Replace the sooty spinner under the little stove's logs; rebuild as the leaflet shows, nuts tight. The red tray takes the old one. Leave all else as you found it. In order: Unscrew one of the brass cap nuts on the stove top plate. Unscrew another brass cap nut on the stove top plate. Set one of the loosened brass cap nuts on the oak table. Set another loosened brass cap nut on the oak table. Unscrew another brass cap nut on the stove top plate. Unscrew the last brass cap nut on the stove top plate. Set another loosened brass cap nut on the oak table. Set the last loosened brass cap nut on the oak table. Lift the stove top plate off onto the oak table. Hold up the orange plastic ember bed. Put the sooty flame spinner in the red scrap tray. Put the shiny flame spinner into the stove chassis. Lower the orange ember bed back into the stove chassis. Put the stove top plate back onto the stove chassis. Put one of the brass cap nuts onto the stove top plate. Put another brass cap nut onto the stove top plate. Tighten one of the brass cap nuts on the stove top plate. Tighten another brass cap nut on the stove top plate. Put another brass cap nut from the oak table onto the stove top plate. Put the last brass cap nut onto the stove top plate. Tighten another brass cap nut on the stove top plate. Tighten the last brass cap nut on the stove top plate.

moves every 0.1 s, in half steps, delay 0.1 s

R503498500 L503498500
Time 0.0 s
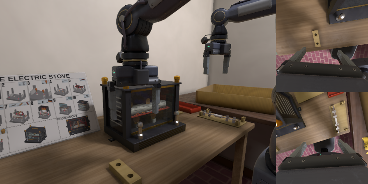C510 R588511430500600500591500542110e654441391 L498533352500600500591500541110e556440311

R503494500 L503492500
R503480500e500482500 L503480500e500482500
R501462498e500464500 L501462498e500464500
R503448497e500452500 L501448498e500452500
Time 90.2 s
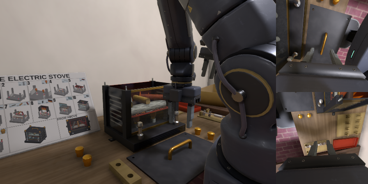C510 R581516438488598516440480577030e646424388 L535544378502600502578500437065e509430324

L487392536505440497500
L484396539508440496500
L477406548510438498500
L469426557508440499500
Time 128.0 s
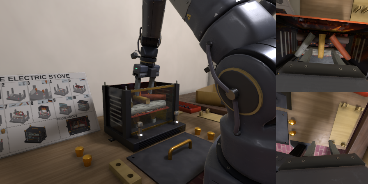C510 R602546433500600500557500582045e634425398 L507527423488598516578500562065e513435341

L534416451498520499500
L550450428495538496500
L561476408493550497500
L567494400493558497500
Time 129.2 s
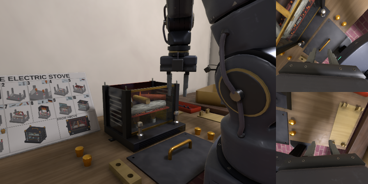C510 R602546433500600500557500582045e634425398 L534529382502600507594500465039e514426316

L509614469493558505500
L508608471495556503500
L506584477497544503500
L504554485497530503500
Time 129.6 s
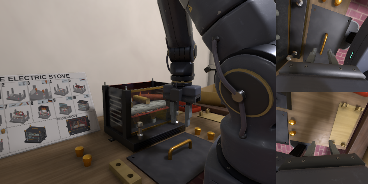C510 R602546433500600500557500582045e634425398 L535552376501600501572500431039e508434332

L502526491499516502500
L501508496
hold
hold
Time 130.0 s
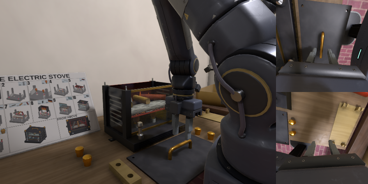C510 R602546433500600500557500582045e634425398 L536559374501600500561499421039e507437339

L501508498
L501520498502500501500
L501532498
L500538500
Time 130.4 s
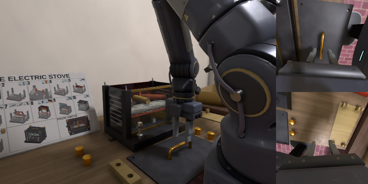C510 R602546433500600500557500582045e634425398 L536562374500600500562500421039e507438341

L500536500
L500528500
L501514498
hold
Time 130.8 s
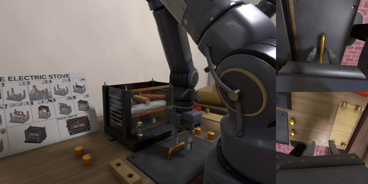C510 R602546433500600500557500582045e634425398 L536569374500600500562500421039e509441348

hold
L500498497500500500462
L498500499
hold
hold
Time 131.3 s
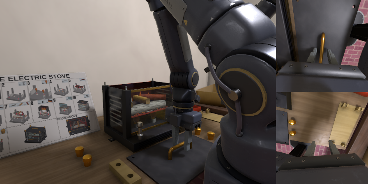C510 R602546433500600500557500582045e634425398 L536569374500600500561500421021e509442349

L501500498
hold
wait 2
L501482498
L501462498
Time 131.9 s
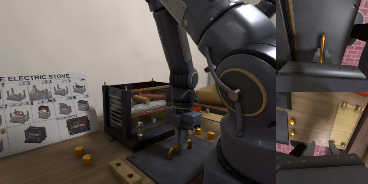C510 R602546433500600500557500582045e634425398 L536569374500600500561500421012e509442349

L501434498
L501410498
L499396502
L497390503
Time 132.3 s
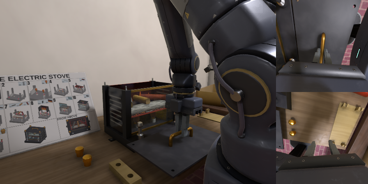C510 R602546433500600500557500582045e634425398 L536555374500600500561500421012e507436338

L496388505
L496386505
L496386505
L495388506
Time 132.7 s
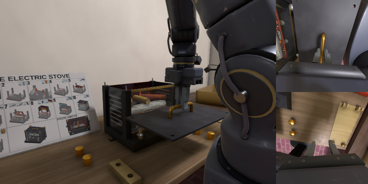C510 R602546433500600500557500582045e634425398 L535533375500600500561500421012e510429319

L492386514
L486392524
L472412547
L459438567
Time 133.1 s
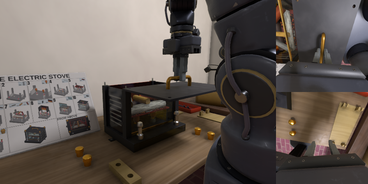C510 R602546433500600500557500582045e634425398 L533511379500600500561500421012e514426308

L448466587
L445486594
L444496596
L442498595
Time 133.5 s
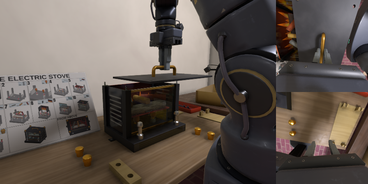C510 R602546433500600500557500582045e634425398 L522505397500600499562499421012e510429319

L443498593
L442500595
L445500594
L448504587
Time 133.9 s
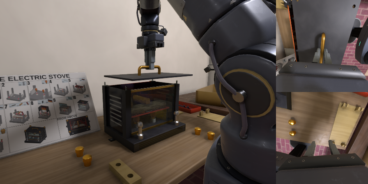C510 R602546433500600500557500582045e635425398 L511506416500600499562499421012e505437336

L467516558
L483526527
L496518505
hold
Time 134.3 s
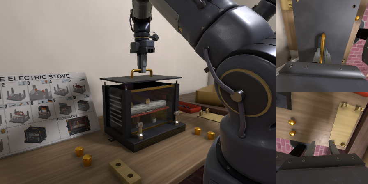C510 R602546433500600500557500582045e635425398 L504510427500600500562500421012e504444348

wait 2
L501496496
L501498496
L501500496
L501502498
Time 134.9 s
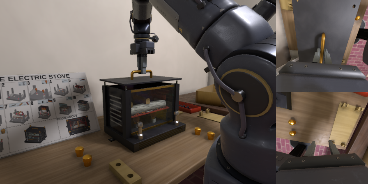C510 R602546433500600500557500582045e635425398 L504511427500600500562500421012e504444348

L501504498
L500504497
L500504497
L500506497
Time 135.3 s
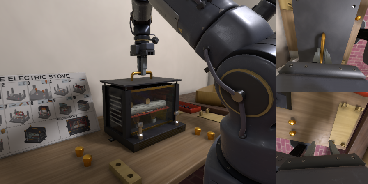C510 R602546433500600500557500582045e635425398 L504512427500600500562500421012e504445349

L503506497
L503506497
L501504498
L500504497
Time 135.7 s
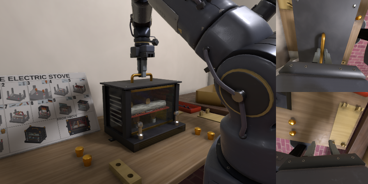C510 R602546433500600500557500582045e635425398 L505514427500600500562500421012e503445349

L500502497
hold
hold
L501498498502500501534
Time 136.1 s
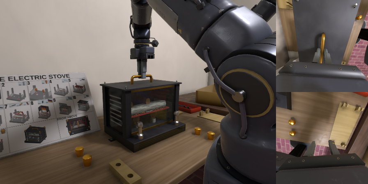C510 R602546433500600500557500582045e635425398 L504516427500600500562500421012e503445349

hold
hold
hold
hold
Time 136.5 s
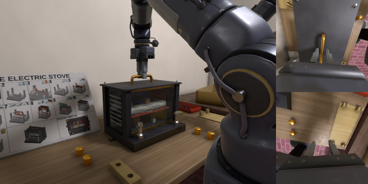C510 R602546433500600500557500582045e635425398 L505516427500600500562500421029e503445349

L500500497
hold
hold
L500490497
L500474497
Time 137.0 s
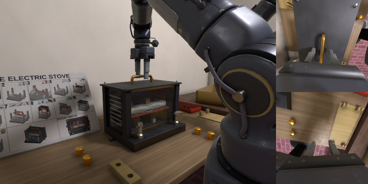C510 R602546433500600500557500582045e634425398 L504516427500600500562500421046e503445349

L493458489501496498500
L476454473501486498500e492488475
L451464453500476500500e484484456
L432484435500466500500e481482444
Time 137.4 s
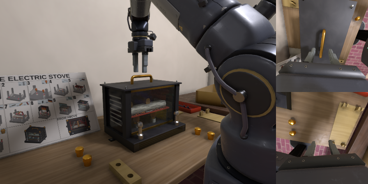C510 R602546433500600500557500582045e634425398 L501508424500600501567500425046e503443346

L420498423500460500500e480480435
L416502420500458500500
R492502494 L414500418500458500500
R477512487 L416500420498458499500
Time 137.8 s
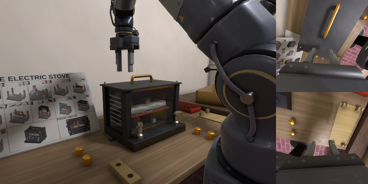C510 R602546433500600500557500582045e635425398 L485507409500600501585501447046e499439333

R453522475 L416502420500456500500
R430534462 L416506420500456500500
R415542452e406512525 L419518422499454502500
R409544450e393516519 L424536426499452502500
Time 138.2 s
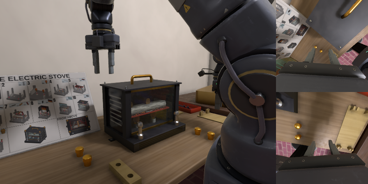C510 R591552427500600500557500582045e626426402 L467508392500600501597500475046e498437322

R406544451e389522511 L434560435500448500500
R409544450e394526505 L452580448500448500500
R420540456e407526497 L466598462500450500500
R443528469e435520494 L480606477500456500500
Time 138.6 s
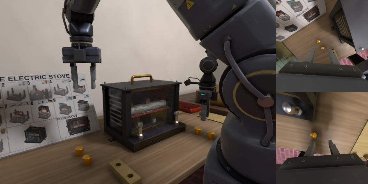C510 R572561417501600501557499582045e604430404 L455522380500600500599500511046e495438317

R467516481e463512496 L489610481500458500500
R488506490e484506500 L493612484499458502500
Re497502503 L491610485499458502500
R502498501 L493608487500458500500
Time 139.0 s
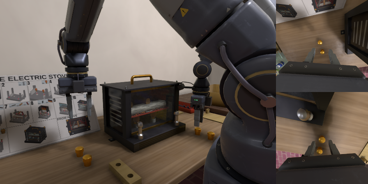C510 R565564414500600500557499582045e594433403 L452545377500600500591500541046e490443321

L493594487500464500500
L496570489500474500500
L497540495502484501500
L500516497
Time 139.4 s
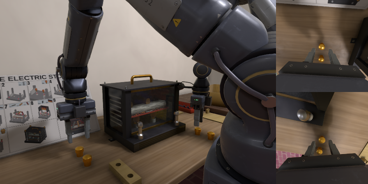C510 R565564414500600500557500582045e594433403 L450563374500600500580500561046e484451327

hold
hold
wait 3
L504496501
hold
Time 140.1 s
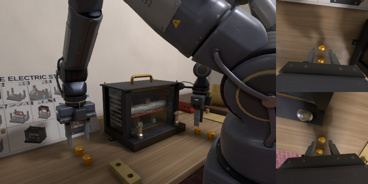C510 R565564414500600500557500582045e594433404 L450564374500600500579500562046e484452327

hold
hold
R503508500 L500508500
R503518500 L500518500
R501530498 L501530498
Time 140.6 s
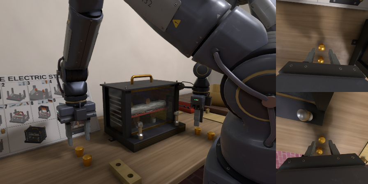C510 R565565414500600500557500582045e594434404 L450564375500600500579500562046e484452327

R501534498 L501534498
R501532498 L501530498
R500524500 L500524500
R503512500
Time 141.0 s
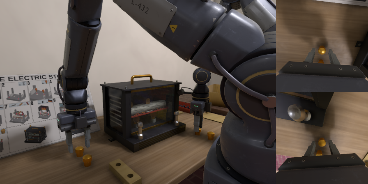C510 R565571414500600500557500582045e588438406 L450571375500600500579500562046e481456330

R503504500 L503504500
hold
R501500498499500502460 L503498500500500500460
R501500498499500502460 L501498498498500499460
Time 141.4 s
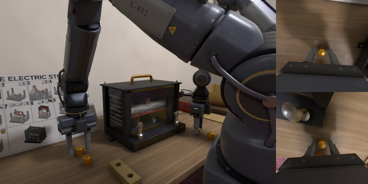C510 R565573414500600500557500582045e586439407 L450573375500600500579500562046e481457330

R502500501500500500460 L501500498500500500460
hold
R501498498500500500466 L503498500499500502467
hold
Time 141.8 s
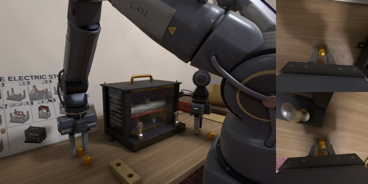C510 R565573414500600500557500582027e586439407 L450573375500600500579500562027e481457330

L502498501500500500500
hold
hold
hold
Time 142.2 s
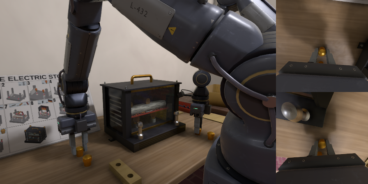C510 R565573414500600500557500582026e586439407 L450573375500600500579500562026e481457331

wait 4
R503482500500490500500 L503480500500488500500
R502460501500476500500 L503458500500472500500
R500432500502460501500 L503428503500452500500
R500412500502448501500 L503408505500436500500
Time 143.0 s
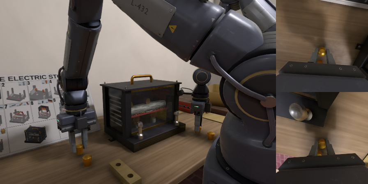C510 R565568414500600500547500588026e594434406 L450568375500600500570500572026e484452330

R497396503500438500500 L503396512500428500500
R494390508500434500500 L505390519500422500500
R490386510500430500500 L506386525500418500500e541460497
R491386508500430500500 L506386525500418500500e538466497
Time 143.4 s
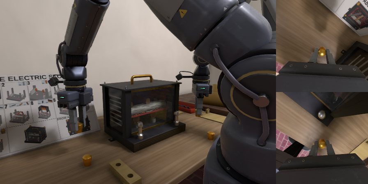C510 R564550415499600500512500599026e610428403 L450550377500600500532500595026e491444329

R489386507498430499500 L506386525500418500500
R487388510500428500500 L507386529500416500500
R478394521500422500500 L510394539500412500500
R467404535500418500500 L516406551498406499500
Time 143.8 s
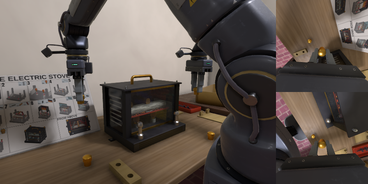C510 R562526417499600500462500593026e626425399 L451526383500600500473500596026e499437328

R451422555500412500500 L522424572498400499500
R439446569500412500500 L530446588500398500500
R432476579500418500500 L536474598500406500500
R425492584502422501500 L541492605500410500500
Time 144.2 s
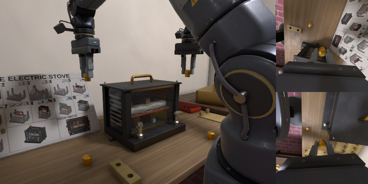C510 R551509429500600499413500549026e619428406 L456510399501600500414501551026e506439342

R427502585502428501500 L540506601500418500500
R427504585502430501500 L534508592500428500500
R424506585502428501500 L524516563502450501500
R427506582502432501500 L512522527502476501500
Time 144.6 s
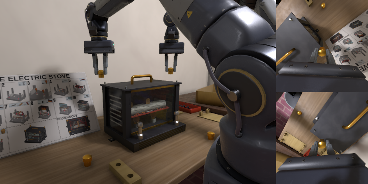C510 R537509445500600499400500506026e608435415 L463510417501600500400501503026e509446354

R430504577502434501500 L505514504
R437506572502440501500 L503504500500498500500
R456514549502458501500
R478520524502480501500
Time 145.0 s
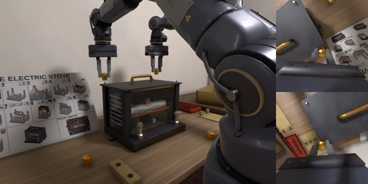C510 R523511461501600499408500460026e592450425 L464514421500600500400500493026e510448357

R496512505
hold
R501498498502500501500
hold
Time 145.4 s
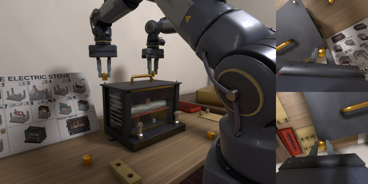C510 R520514465500600499412500452026e588454426 L464514421500600500400500492026e510448357

hold
hold
hold
R501498496 L501498496
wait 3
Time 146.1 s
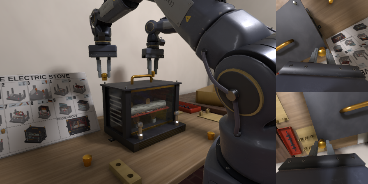C510 R520514464500600500412500452026e588454426 L464514421500600500400500493026e510448357

hold
R501500498 L501500498
R501502498 L501502498
R501506498 L501506498
R503506497 L501506498
R503508497 L503508497
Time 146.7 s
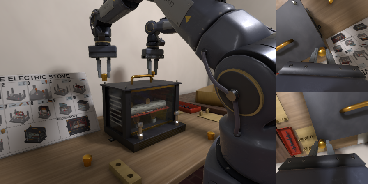C510 R519515464500600500412500452026e588454426 L464515421500600500400500493026e510448357

R501506498 L503508497
R501506498 L501508498
R501506498 L501506498
hold
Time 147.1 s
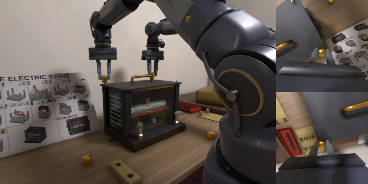C510 R519516464500600500412500452026e588454426 L464517421500600500400500493026e510448357

R501500498
hold
L501500498
R501500498500508500500 L501500498500508500500
R501500498500546500500 L501500498500546500500
R501500498500588500500 L501502498502590501500
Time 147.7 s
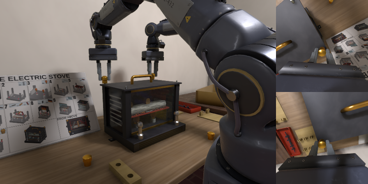C510 R520517464500600500411500454026e588454426 L464517421500600500400500494026e509448357

R501500498500612500500 L501502498502614501500
R501500498500620500500 L501502498500620500500
R501500498500618500500 L501502498500618500500
R501500498500616500500 L501502498500616500500
